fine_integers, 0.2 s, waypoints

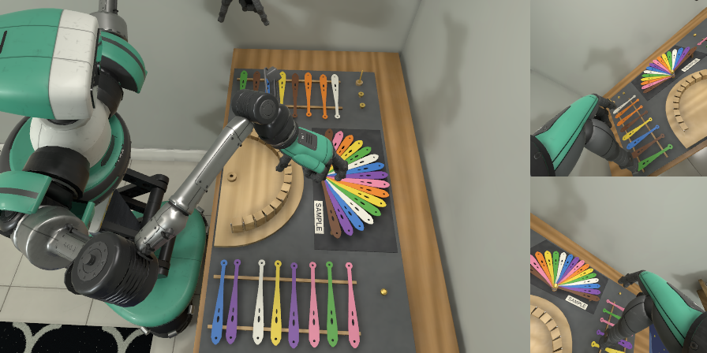R 603 -70 1116, 0 0 -100, 100 0 0, 96, tips 15 -12 123, 23 106 124, 6 106 125, -10 40 66, -21 39 60. L 412 353 1147, -1 0 -100, -100 0 1, 72, tips 15 12 123, 15 -106 124, 6 -44 74, -10 -40 66, -21 -39 60. Base. Camera 562 -495 1768, -6 52 -85, 99 11 -1
60270,-6995,111587,-22215,-22158,-22,9600,1505,-1228,12299,2324,10553,12429,611,10631,12533,-974,4027,6637,-2105,3889,6001,41177,35323,114709,22137,-22244,-86,7192,1513,1229,12299,1540,-10556,12376,614,-4369,7393,-971,-4046,6628,-2104,-3889,6000,0,0,0

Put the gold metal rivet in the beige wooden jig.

59938,-6489,111836,-22254,-22211,7,9600,1492,-1201,12307,2312,10563,12425,593,10631,12533,-976,4026,6618,-2086,3898,6006,40750,35907,114562,22140,-22253,-20,7157,1503,1204,12307,1562,-10568,12420,616,-4368,7382,-973,-4045,6610,-2085,-3899,6005,2718,2400,380
